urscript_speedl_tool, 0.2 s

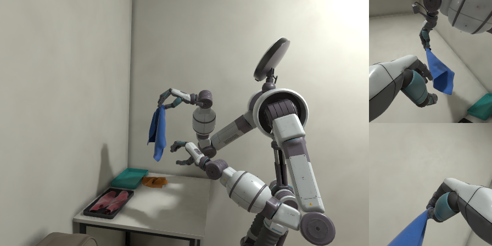R -123 115 1406, -77 63 2, -63 -77 2, 0, tips 20 49 152, 28 65 155, 6 64 154. L -17 360 1273, -73 44 52, 35 90 -27, 46, tips 21 -25 153, 30 -91 155, 6 -91 154. Base. Camera 704, 1 14 99, 100 -6 0

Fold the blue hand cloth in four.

speedl(in_tool([0.000, 0.000, 0.000, 0.00, 0.00, 0.00]), a=5) # right
rq_move(255) # right
set_thumb([0.000, 0.000, 0.000]) # right
set_index([0.000, 0.000, 0.000]) # right
set_middle([0.000, 0.000, 0.000]) # right
speedl(in_tool([0.031, -0.005, 0.038, 0.55, -0.13, -0.07]), a=5) # left
rq_move(156) # left
set_thumb([0.000, 0.000, 0.000]) # left
set_index([0.000, 0.000, 0.000]) # left
set_middle([0.000, 0.000, 0.000]) # left
set_base([0.000, 0.000, 0.00])
